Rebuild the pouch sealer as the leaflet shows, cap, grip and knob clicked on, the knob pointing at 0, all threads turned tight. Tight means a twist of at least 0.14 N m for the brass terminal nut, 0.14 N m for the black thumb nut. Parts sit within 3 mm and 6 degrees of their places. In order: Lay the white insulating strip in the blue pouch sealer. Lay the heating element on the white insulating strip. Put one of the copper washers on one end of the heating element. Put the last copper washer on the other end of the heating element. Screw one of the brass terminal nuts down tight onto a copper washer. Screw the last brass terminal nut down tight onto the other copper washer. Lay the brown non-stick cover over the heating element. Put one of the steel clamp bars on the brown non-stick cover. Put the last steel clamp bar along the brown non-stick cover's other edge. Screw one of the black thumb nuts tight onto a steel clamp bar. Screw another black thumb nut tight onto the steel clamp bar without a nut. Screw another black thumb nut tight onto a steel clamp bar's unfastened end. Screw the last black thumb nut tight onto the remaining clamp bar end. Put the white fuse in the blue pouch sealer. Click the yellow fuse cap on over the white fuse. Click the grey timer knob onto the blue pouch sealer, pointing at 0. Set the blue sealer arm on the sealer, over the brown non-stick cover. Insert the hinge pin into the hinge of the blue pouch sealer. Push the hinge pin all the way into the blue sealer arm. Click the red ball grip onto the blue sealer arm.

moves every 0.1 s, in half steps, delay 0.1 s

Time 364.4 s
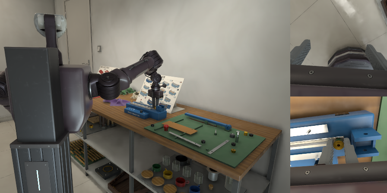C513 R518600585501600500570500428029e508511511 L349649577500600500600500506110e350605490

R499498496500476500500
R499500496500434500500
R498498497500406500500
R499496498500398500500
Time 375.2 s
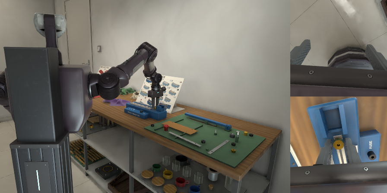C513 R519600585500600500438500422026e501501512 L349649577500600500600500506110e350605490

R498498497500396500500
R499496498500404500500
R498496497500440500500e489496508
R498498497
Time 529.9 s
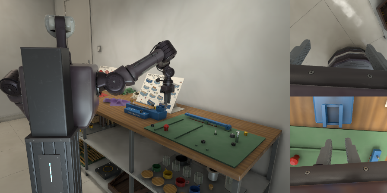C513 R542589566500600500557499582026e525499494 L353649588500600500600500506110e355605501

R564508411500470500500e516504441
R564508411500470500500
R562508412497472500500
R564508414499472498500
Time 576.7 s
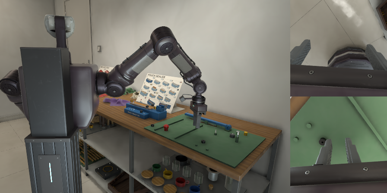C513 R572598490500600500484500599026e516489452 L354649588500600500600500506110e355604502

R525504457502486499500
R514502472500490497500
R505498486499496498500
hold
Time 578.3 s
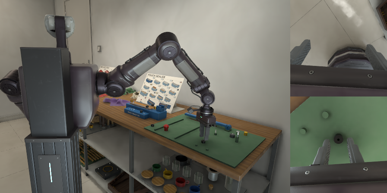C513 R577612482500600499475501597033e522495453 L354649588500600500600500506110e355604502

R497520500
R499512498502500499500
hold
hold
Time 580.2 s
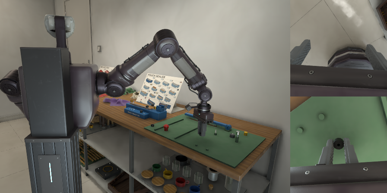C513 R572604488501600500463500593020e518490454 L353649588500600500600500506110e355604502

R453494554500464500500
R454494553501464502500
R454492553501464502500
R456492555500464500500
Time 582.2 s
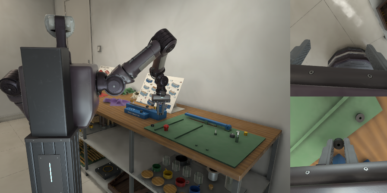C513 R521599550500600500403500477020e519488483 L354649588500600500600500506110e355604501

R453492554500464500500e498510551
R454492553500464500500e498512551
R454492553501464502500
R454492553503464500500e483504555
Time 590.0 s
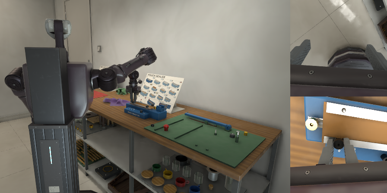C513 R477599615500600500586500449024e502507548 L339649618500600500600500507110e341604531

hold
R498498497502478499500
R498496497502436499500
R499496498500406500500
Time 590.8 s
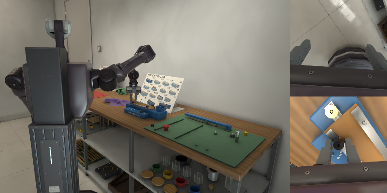C513 R477600615500600500593500536026e499502548 L339649618500600500600500507110e341604531

R499498498500398500500
R499498498500396500500
R499496498502396499500e489492505
R498498497502398499500e501506504
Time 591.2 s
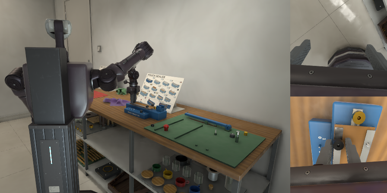C513 R477599615500600500531500595026e496498547 L339649618500600500600500507110e341604531

R499500496500398500500
R499498498500396500500e495502506
R497496500500396500500e498504507
R499498498500398500500e500506507
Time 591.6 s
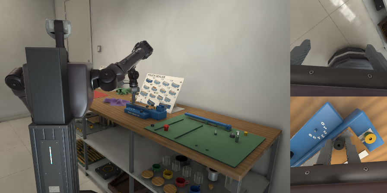C513 R477599615500600500455500589026e497499547 L339649618500600500600500507110e341605531

R499498498500396500500
R498498497500396500500e496502505
R498498497500398500500e501508504
R500500497500398500500e499506506
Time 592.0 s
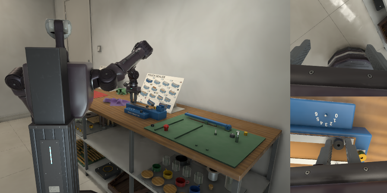C513 R477599615500600500408500540026e497499547 L339649618500600500600500507110e341605531

R499498498500396500500e495500506
R496496498500396500500e495500506
R496496498500396500500e495498504
R499498498500398500500e495500504
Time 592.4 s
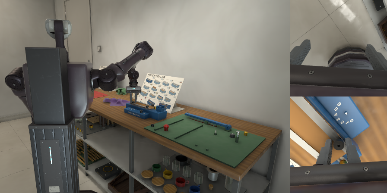C513 R477599615500600500407500463026e496499548 L339649618500600500600500507110e341604531

R499498498500398500500e499504506
R499498498500396500500
R498498497500396500500e496500505
R498498497500398500500
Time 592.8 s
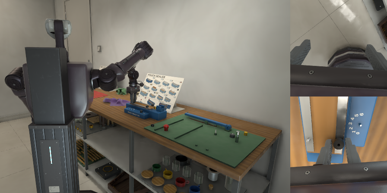C513 R477599615500600500460500408026e496498548 L339649618500600500600500507110e341604531

R500498497500398500500e488492504
R499498498500420500500
R498498497500462500500
R499498498500490500500
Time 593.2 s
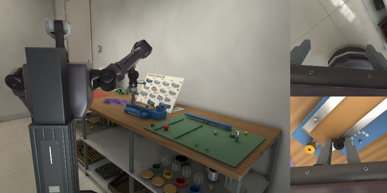C513 R477600615500600500523500403026e494496547 L339649618500600500600500507110e341605531

R499498498
hold
R498498497500502500474
hold
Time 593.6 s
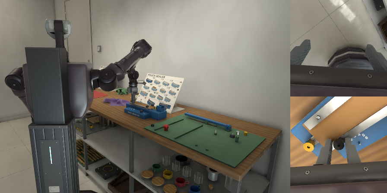C513 R477600615500600500525500403026e494496547 L339649618500600500600500507110e341605531

hold
hold
hold
hold
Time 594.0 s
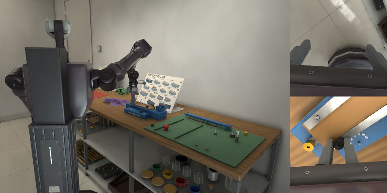C513 R477600615500600500524500403020e494496547 L339649618500600500600500507110e341605531

R499498498500522500500
R499498498500564500500
R499498498502594499500
R499498498502602499500
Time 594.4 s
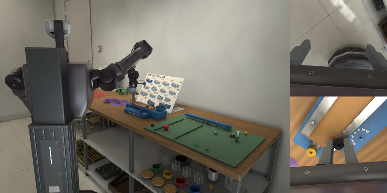C513 R477600615500600500483500401020e496499548 L339649618500600500600500507110e341605531

R500498497500604500500e516526505
R500498497500604500500
R500498497500602500500
R499498498500602500500
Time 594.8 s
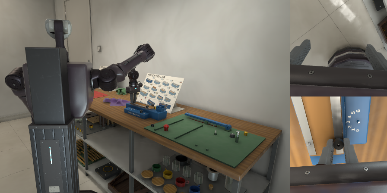C513 R477600615500600500418500442020e500503548 L339649618500600500600500507110e341604531

R498498497502604499500e509522506
R498498497502604499500
R499498496500602500500e498504507
R499498496500602500500
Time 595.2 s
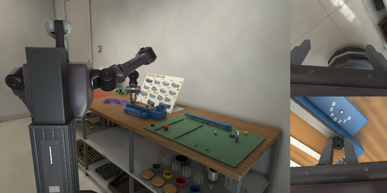C513 R477600615500600500401500517020e502506548 L339649618500600500600500507110e341604531

R498498497500604500500e492496506
R498496497500604500500
R498496497500604500500e495500506
R498496497500602500500
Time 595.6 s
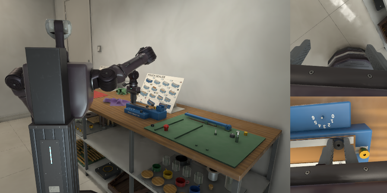C513 R477600615500600500443500582020e502506548 L339649618500600500600500507110e341605531

R498496497500602500500e495500506
R498496497500604500500e492496506
R498496497500604500500
R498496497500604500500e495498506
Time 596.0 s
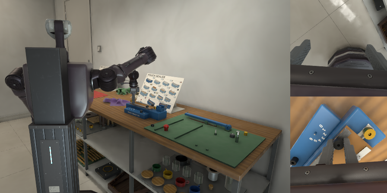C513 R477600615500600500517500598020e502506547 L339649618500600500600500507110e341605531

R498496497500602500500
R498496497500602500500e495498506
R498496497500604500500
R496496498500604500500e495500506
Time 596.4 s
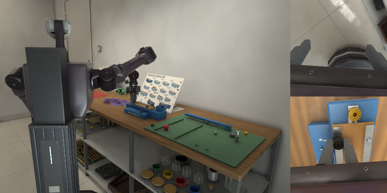C513 R477600615500600500582500558020e502506548 L339649618500600500600500507110e341604531

R497496500500604500500e492496506
R497496500500602500500
R499496498500602500500e496500505
R499496498502604499500
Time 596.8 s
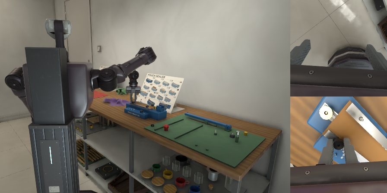C513 R477600615500600500599500483020e502506548 L339649618500600500600500507110e341604531

R499496498502580499500
R499496498500538500500
R499496498500510500500
hold
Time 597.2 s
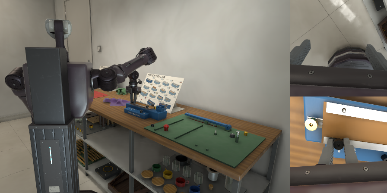C513 R477600615500600500586500449020e502507548 L339649618500600500600500507110e341604531

hold
R499496498500500500510
R499496498500500500506
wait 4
R498498497500476500500
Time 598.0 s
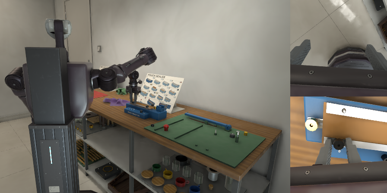C513 R477599615500600500586500449026e502507548 L339649618500600500600500507110e341604531

R498498497500434500500
R499498498500406500500
R499498498500398500500
R498498497500398500500
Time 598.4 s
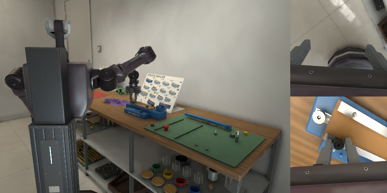C513 R477599615500600500600500498026e500504548 L339649618500600500600500507110e341604531

R498498497502398499500
R500498497502396499500
R500496497500396500500
R499498498500396500500e483486507
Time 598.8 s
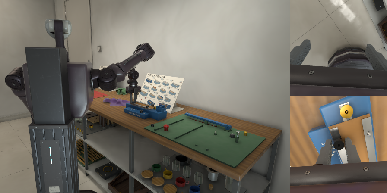C513 R477600615500600500572500569026e497499547 L339649618500600500600500507110e341604531

R499498498500396500500e490496507
R498498497500398500500e498506507
R499498498500398500500
R499498498500396500500e495502506
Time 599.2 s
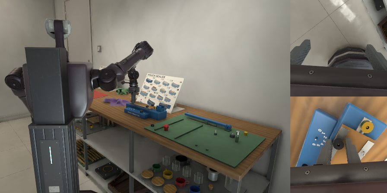C513 R477600615500600500492500600026e496498547 L339649618500600500600500507110e341605531

R496496498502396499500e498504507
R499498498500398500500e499506506
R499498498500396500500
R498498497500396500500e496502505
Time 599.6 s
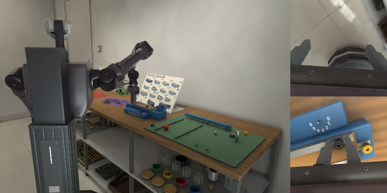C513 R477600615500600500424500565026e496498548 L339649618500600500600500507110e341605531

R498496497500398500500e502506506
R500498497500398500500e499504506
R499498498500396500500e495500506
R497498500500396500500e495500506
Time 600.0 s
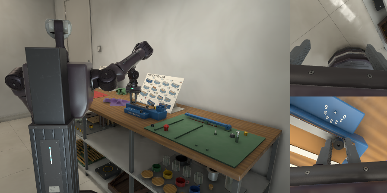C513 R477599615500600500400500502026e497499548 L339649618500600500600500507110e341605531

R497498500500398500500e499504506
R498498497500398500500
R499498496500396500500e498502504
R498498497500396500500
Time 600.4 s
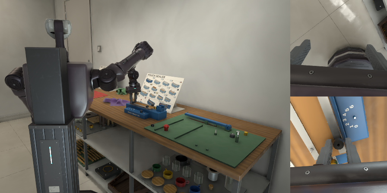C513 R477599615500600500428500430026e496499548 L339649618500600500600500507110e341604531

R499500498500398500500e498504504
R499496498500398500500
R500498497500398500500e489492505
R498496497500420500500
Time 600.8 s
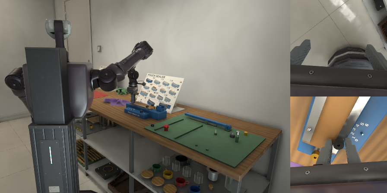C513 R477600615500600500498500400026e495497547 L339649618500600500600500507110e341605531

R498498497500460500500
R499498498
hold
hold
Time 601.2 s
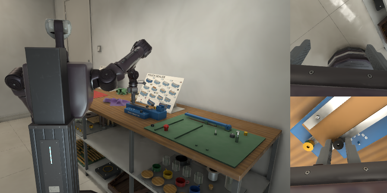C513 R477599615500600500525500403026e495496547 L339649618500600500600500507110e341604531

R499498498500502500474
hold
hold
R498498497
hold
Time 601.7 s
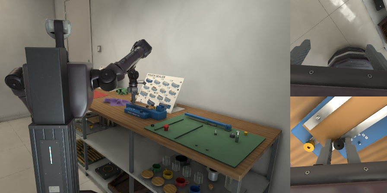C513 R477600615500600500524500403020e495496548 L339649618500600500600500507110e341604531

hold
R498498497500522500500
R498498497500564500500
R498498497500594500500
